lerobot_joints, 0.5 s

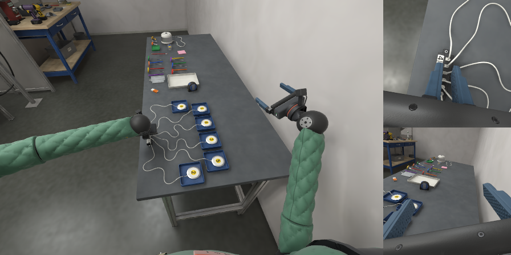R joints 3 10 22 131 49 -57 133, 694 -393 1168, 96 27 -7, 28 -88 38, 110. L joints 57 46 -83 112 -147 73 77, 748 176 896, 50 3 -87, 7 -100 1, 15. Torso joints 830. Camera 140 -6 1588, 67 -6 -74, -9 -100 0
{"right_j1.pos": 2.6, "right_j2.pos": 10.1, "right_j3.pos": 22.4, "right_j4.pos": 130.6, "right_j5.pos": 48.8, "right_j6.pos": -56.6, "right_j7.pos": 133.3, "right_grip.pos": 100, "left_j1.pos": 57.0, "left_j2.pos": 46.2, "left_j3.pos": -83.5, "left_j4.pos": 111.9, "left_j5.pos": -147.3, "left_j6.pos": 73.1, "left_j7.pos": 76.8, "left_grip.pos": 14, "t1.pos": 830.1}

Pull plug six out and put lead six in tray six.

{"right_j1.pos": 2.6, "right_j2.pos": 10.1, "right_j3.pos": 22.4, "right_j4.pos": 130.6, "right_j5.pos": 48.8, "right_j6.pos": -56.6, "right_j7.pos": 133.3, "right_grip.pos": 100, "left_j1.pos": 56.1, "left_j2.pos": 45.9, "left_j3.pos": -83.6, "left_j4.pos": 110.9, "left_j5.pos": -148.0, "left_j6.pos": 72.1, "left_j7.pos": 76.8, "left_grip.pos": 0, "t1.pos": 830.0}
